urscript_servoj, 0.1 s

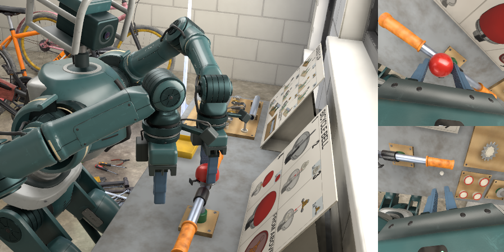R joints 147 71 -117 106 -65 112 -164, 357 -368 184, 0 1 -100, 34 -94 -1, 18. L joints 130 -16 -116 64 -38 79 -90, 412 -143 114, 1 0 -100, 41 -91 1, 57. Torso joints 253. Base. Camera 537 -1032 656, -18 88 -43, 97 23 6
servoj([2.5641, 1.2318, -2.0334, 1.8454, -1.1270, 1.9484, -2.8629]) # right
rq_move(213) # right
servoj([2.2768, -0.2855, -2.0307, 1.1226, -0.6607, 1.3818, -1.5670]) # left
rq_move(123) # left
set_torso([0.253])
set_base([0.000, 0.000, 0.0000])

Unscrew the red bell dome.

servoj([2.5627, 1.2322, -2.0340, 1.8470, -1.1278, 1.9465, -2.8623]) # right
servoj([2.2855, -0.2912, -2.0458, 1.1190, -0.6443, 1.3791, -1.0793]) # left
rq_move(151) # left
set_torso([0.254])
